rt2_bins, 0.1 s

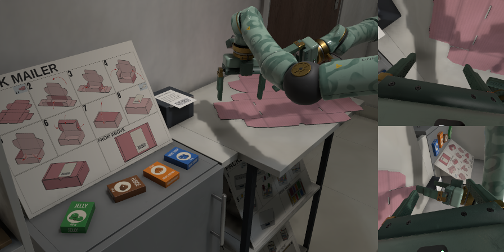R 530 150 169, 45 82 -35, -12 44 89, 110. L 613 206 97, 2 3 -100, -66 -75 -4, 110. Base. Camera 72 1045 542, 58 -65 -49, -75 -66 -1

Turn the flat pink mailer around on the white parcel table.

0 124 127 115 118 154 114 0 128 128 128 128 128 128 0 128 128 128
